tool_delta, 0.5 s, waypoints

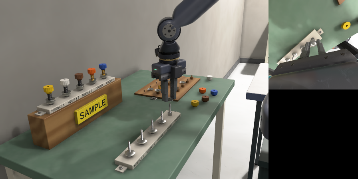R 101 330 810, 0 100 1, 82 0 58, 27. Base. Camera 410, -2 35 94, 100 5 0

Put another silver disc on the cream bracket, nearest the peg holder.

R493496505501500500491 B500500500
